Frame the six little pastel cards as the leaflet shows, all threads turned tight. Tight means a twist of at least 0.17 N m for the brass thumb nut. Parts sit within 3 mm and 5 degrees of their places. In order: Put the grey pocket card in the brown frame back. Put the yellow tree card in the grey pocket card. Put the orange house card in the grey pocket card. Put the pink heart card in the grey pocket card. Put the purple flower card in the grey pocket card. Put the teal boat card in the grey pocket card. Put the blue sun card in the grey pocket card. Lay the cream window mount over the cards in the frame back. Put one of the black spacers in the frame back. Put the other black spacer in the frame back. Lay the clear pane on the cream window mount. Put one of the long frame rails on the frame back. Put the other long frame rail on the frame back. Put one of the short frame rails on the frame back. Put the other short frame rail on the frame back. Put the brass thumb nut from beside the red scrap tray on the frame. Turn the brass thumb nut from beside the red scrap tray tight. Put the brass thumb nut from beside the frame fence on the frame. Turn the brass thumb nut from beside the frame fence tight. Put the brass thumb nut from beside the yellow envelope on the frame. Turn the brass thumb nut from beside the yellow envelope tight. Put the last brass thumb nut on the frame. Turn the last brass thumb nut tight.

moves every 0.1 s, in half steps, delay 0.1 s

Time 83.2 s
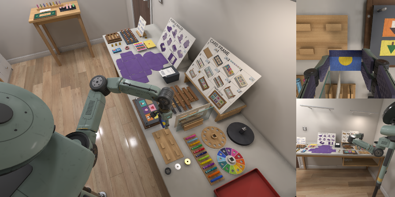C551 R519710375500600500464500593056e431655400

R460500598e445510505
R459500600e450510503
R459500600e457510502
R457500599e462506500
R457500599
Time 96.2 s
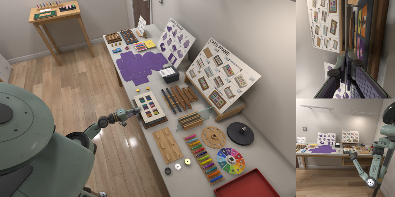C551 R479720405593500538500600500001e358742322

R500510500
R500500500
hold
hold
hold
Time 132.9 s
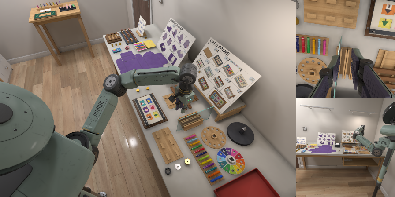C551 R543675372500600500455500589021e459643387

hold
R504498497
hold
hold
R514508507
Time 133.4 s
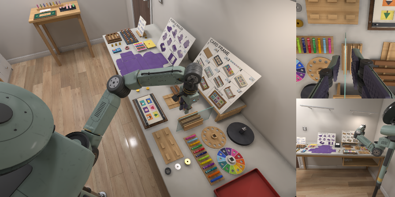C551 R546673370500600500462500592021e462643385

R531518515
R554534521
R571544527500502500494
R578548531
R575552529
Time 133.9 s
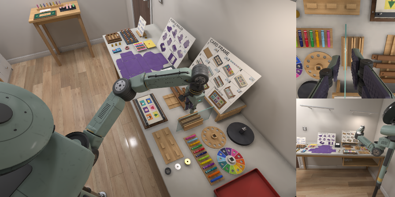C551 R556679375500600500462500593020e471647382

R552556521
R526556510e512522497
R509548504
R502536501
R500520500
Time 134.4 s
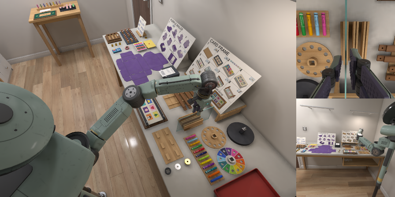C551 R568693379500600500463500593015e480653377

hold
hold
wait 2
R500500500500500500485
hold
hold
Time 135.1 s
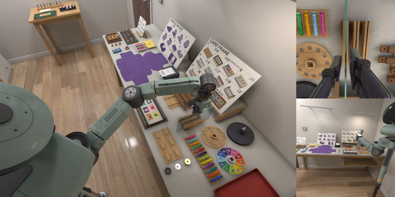C551 R568695379500600500463500593014e479655378

hold
hold
hold
hold
R500482500
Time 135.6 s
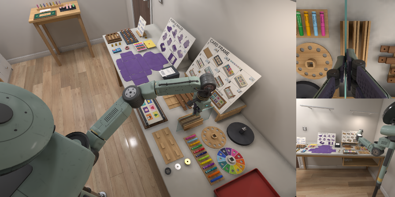C551 R568695379500600500463500593003e479655378

R500462500
R497446501499500497500
R492442503498496495500
R476454508496492489500e459478525
R461468512493486483500e427486551
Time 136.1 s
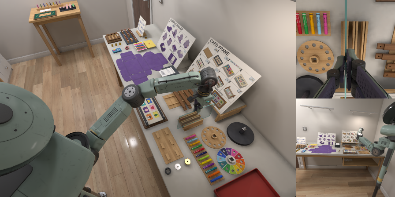C551 R567685379502600499462501592003e479651377

R446474516489482477500e401498568
R440472518486478473500e390508567
R439476517485478471500e388514562
R439480517487478472500
R439490515487478472500
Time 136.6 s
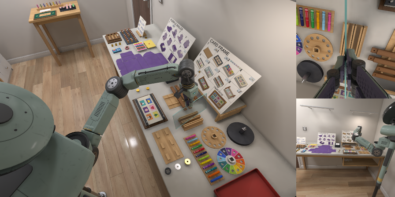C551 R554678383524597493449519584003e454650392

R441498516486478473500
R443506517485478471500
R443510517485478471500e389556523
R446516516486480473500e392554513
R446520516488480474500
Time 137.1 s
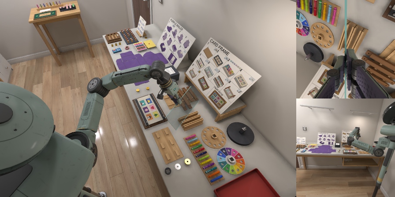C551 R538678387551586490441543569003e425662402

R454518513489482477500
R459520511491484478500
R456526512491484478500
R450530516488482474500
R446532516487480472500e410588466
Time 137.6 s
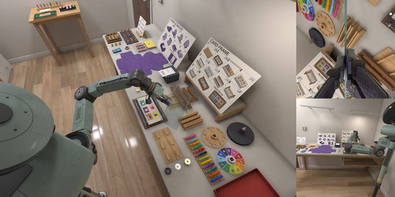C551 R526683391570571493443562554003e401678401

R446534516487478472500e411590455
R446536516487478472500
R446538516487478472500
R448540517488480474500
R448542517486478473500
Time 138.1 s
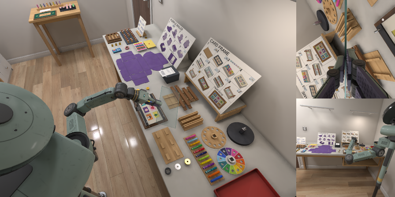C551 R511693395587550502453581535003e378705388

R446542516487478472500e451610394
R446544516487478472500e459610381
R446546516487478472500e475604371
R448546517489478472500e489594366
R446546516489478472500e497582363
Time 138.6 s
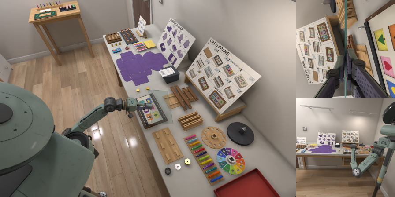C551 R497704400595526516471594516003e367734358

R446546516486480473500e504566367
R448544517488480474500e506546376
R450542516490480475500e502528390
R461534512492484480500
R473522509493490488500
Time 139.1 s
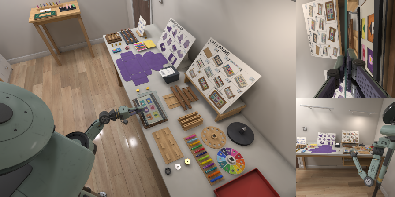C551 R483716404594504533494600503003e368750324

R487510505496494494500
hold
R500500500500500500500
hold
hold
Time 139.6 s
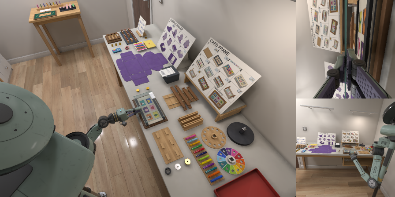C551 R480719405592500538500600500003e368751317

R502504501
R504508502501502498500
R502510501
R500510500
R500508500
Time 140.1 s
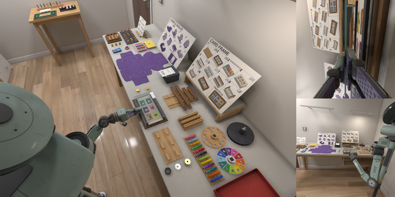C551 R480720405593499537501600500003e368751317

R500498500
hold
hold
hold
hold
hold
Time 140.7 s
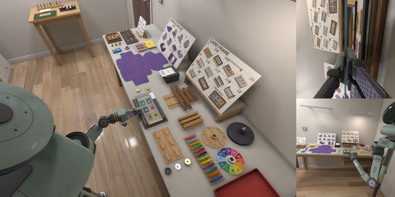C551 R480720405593500537500600500003e368751317

R501500503
R503502504
R502502501
R503502499
R501500498
R499500497
R498498499
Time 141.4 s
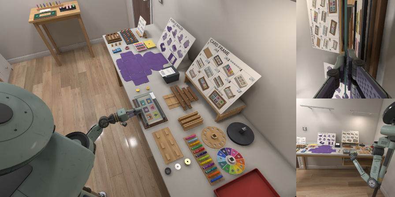C551 R480721405593500537500600500003e368751317

R499498502
hold
R502500501
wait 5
R500498500
hold
hold
hold
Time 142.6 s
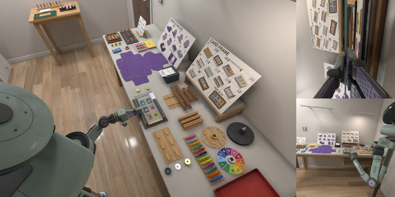C551 R480721405593500537500600500003e368751318

R500500500
R500504500
R500506500
hold
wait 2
R503500499499500502500
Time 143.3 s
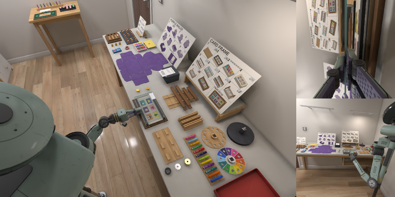C551 R480721405593500537500600500003e368751317

R503500499496500509500
R502500501496502509500
R501500503
R500500504500500500500
R498500504
R497500501
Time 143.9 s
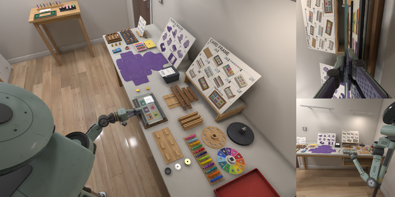C551 R480721405593505537495600497003e366750320

R499502497
hold
R502500501
R502502501
R502506501
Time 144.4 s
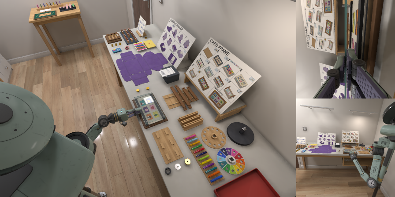C551 R480722405593506537495600497003e366749319

R500506500
hold
hold
hold
Re489490508
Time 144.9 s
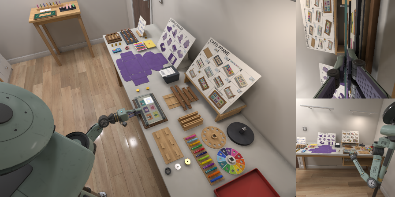C551 R480723405593506537495600497003e366750319

Re475478515
Re468470520
R500500500500500500510e468466520
R500498500e480476515
R500498500501500498504
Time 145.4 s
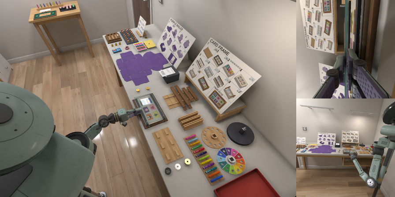C551 R480723406593506537495600497007e360744323

hold
hold
R496498498
R489498495
R484498492
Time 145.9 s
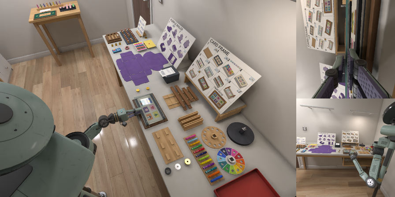C551 R479722405593505537496600498007e359743323

R484498492
R483498494
R485500495
R491500496
hold
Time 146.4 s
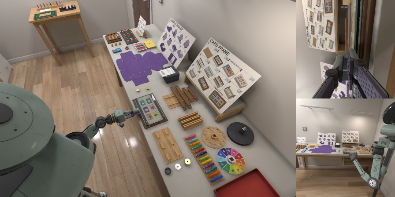C551 R475722404593505537496600498007e357741318

hold
hold
R500480500
R496462503499500502500
R487456514495500511500
R481462526491500520500
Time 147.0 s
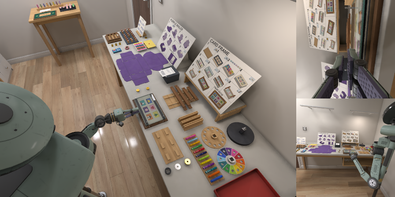C551 R475718404593506537495600497007e356740320

R481468535487498527500
R486472542484498532506
R502478538484498534500
R518482533484496534509
R529486527484496532500
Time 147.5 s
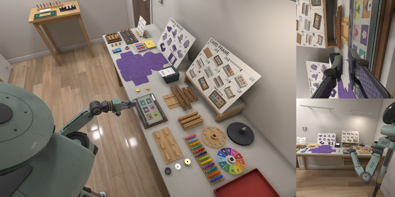C551 R472710412587534535470594485013e348722343

R534488521487498532505e521404605
R536490517489498528500e528410593
R537492515488496525505e537418584
R543494516486496529500e555416588
R551496518484498532506e571404592
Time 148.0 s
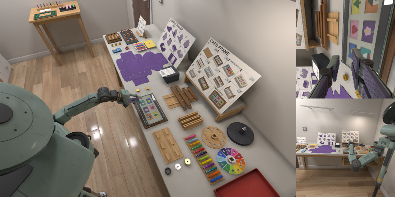C551 R480707418574560531446580473024e354698370

R554496517486498533500
R555496515485498535500
R558496514484498534500
R559498515483498536500
R558500517485498535500
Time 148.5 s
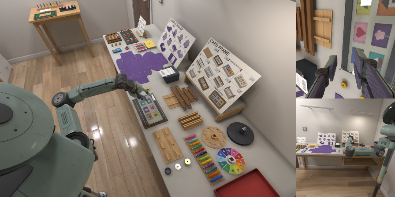C551 R495706423550584521425555462030e377674391

R561500516485498535500
R562500514485496535500
R560500513485496537500e638454517
R558500512485498535500e632466506
R556500513487498532500e634478498
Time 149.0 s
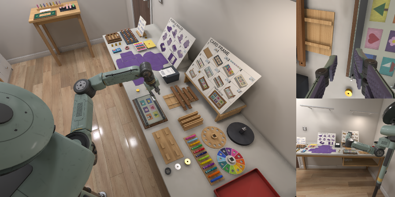C551 R511706427519598508414521454030e412661401

R544502510491498524500e605488493
R528500507493498514500
R511498505497500507500
R504500502
hold
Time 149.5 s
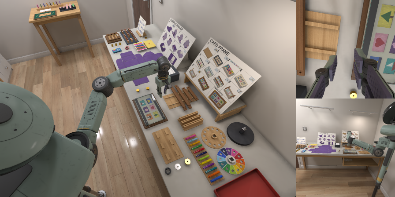C551 R520706429500600499412500453030e436658400

hold
B501500499
B509502493
B524506482
B539509471
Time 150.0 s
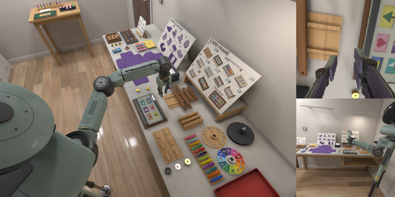C551 R523705429501600500411500454030e437658401

B549511463
B550511463
B542510468
B529507478
B513503489
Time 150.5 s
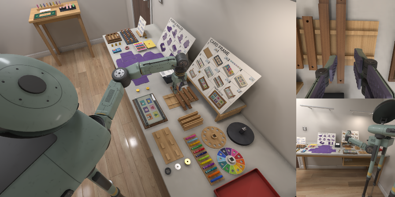C551 R549706436500600499406500465030e459658418

hold
hold
hold
hold
hold
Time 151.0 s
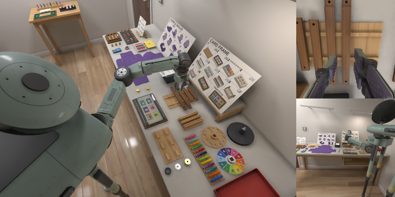C551 R550706436500600500406500466030e462658420

hold
hold
hold
R500512500
R498528499
R498550499
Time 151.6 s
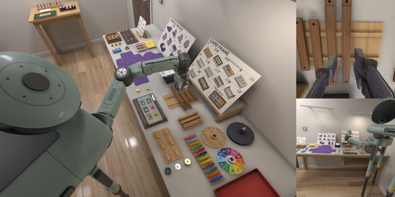C551 R550707436500600500406500466030e462658420

R498564499
R500560500502500501500
R500548500e498516504
R500534500
R498524499
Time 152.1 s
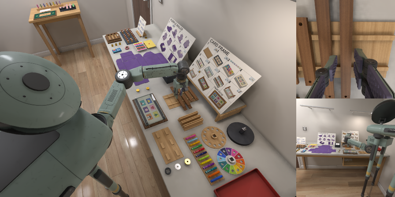C551 R550720436500600500406500466030e461665422

hold
R500502500
hold
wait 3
R500502500
hold
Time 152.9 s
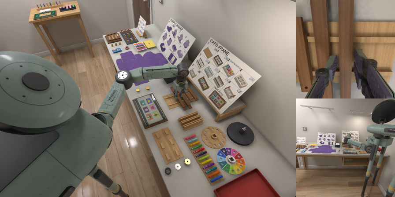C551 R550724436500600500406500466030e461666422

hold
hold
R500500500500500500483
hold
hold
hold
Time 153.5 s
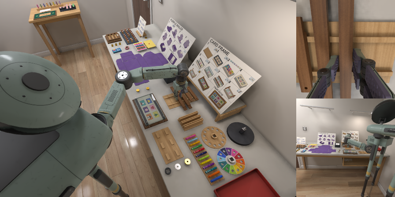C551 R550724436500600500406500466022e461666422

hold
hold
R500482500
R498464499
R495448497
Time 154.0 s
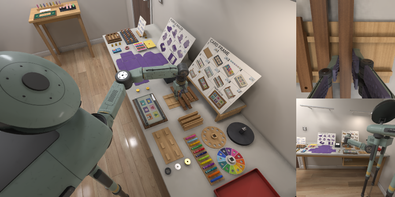C551 R550723436500600500406500466022e461666422

R485448495
R461466484e462478506
R438486472499498502500e435484511
R413496463499496502500e412488513
R405500457497496501500e402494511
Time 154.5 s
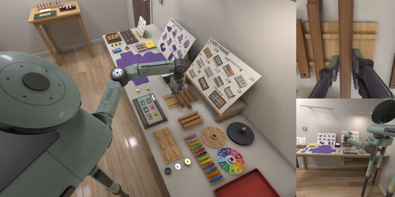C551 R542713433500600501406500466022e453660423

R399500456e398492504
R401500457497496501500
R411500460
R427502467499498502500
R450506479
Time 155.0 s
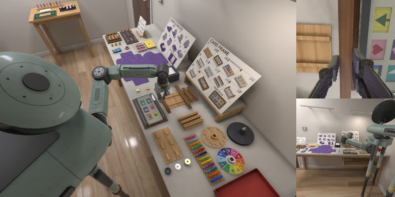C551 R517713421500600501407501463022e427659423

R475508488
R491506496
hold
hold
hold
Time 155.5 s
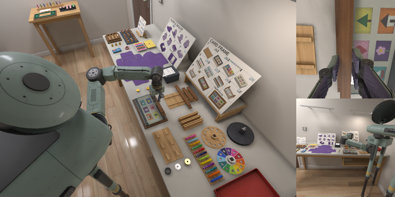C551 R510714418500600500407500462022e420660423

R501502498
R502504496
R502506496
R501508498
R500508500
R500508500
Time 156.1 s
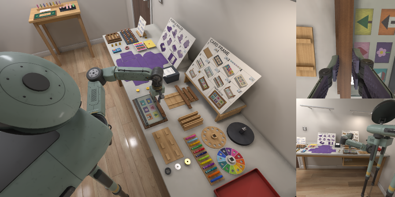C551 R511715418500600500407500462022e421660423

hold
R500502500
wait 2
R500502500
R502506501
R501510503e500498500
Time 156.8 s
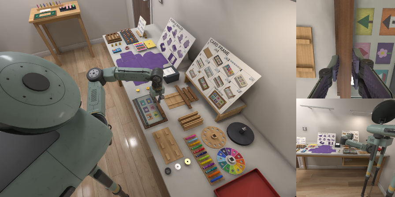C551 R511717418500600500407500462022e421661423

R499510502
hold
R497502496
R500502496
R502502496
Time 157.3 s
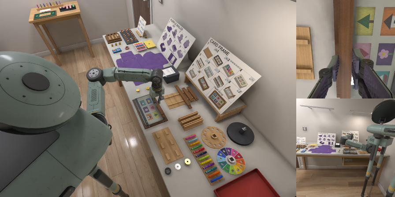C551 R510718418500600500407500462022e420661423

R504500500
R504502500
R500502500
hold
R500502500
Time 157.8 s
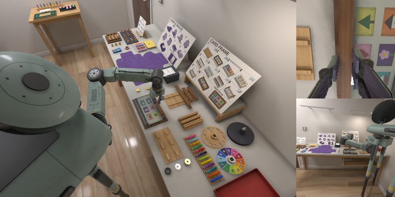C551 R511719418499600500407500462022e421661423

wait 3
R500502500
R500506500
R500508500
R500508500
R500506500
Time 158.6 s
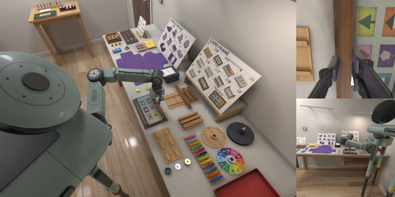C551 R511720418500600500407500462022e420662423

hold
hold
R500500500500500500510
R500500500500500500504
hold
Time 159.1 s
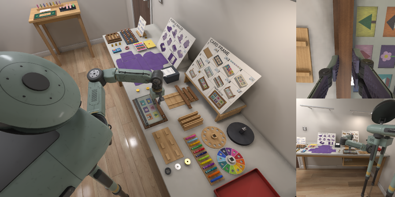C551 R511721418500600500407500462024e420662423

hold
hold
hold
hold
hold
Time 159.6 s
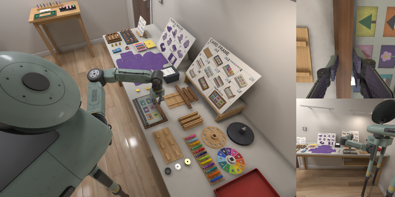C551 R511721418500600500407500462026e420662423

R500484500
R502464501
R507448503
R519444507500500500504e520470496
R544460519e542476500
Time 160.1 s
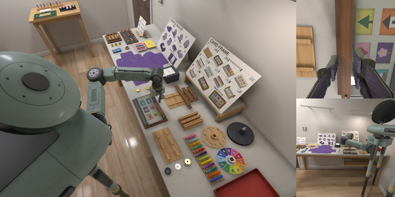C551 R511714418500600500407500462026e421660423

R569482531500502500500e569488504
R588496538
R596500541500502500500
R597500542
R597502542501502498500e600506490
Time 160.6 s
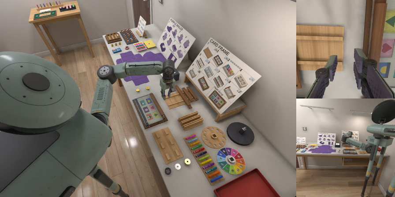C551 R529708426499600500407499464030e440657424

R597502542e599504483
R596502544501502498500e602504476
R586506539501502498500
R566508529
R541514517
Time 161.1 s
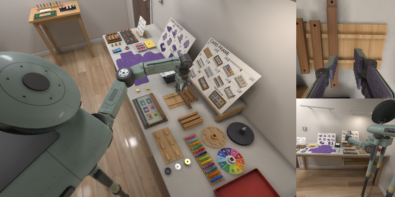C551 R554709437499600499406499465030e467659419

R518518509
R505516504
hold
hold
hold
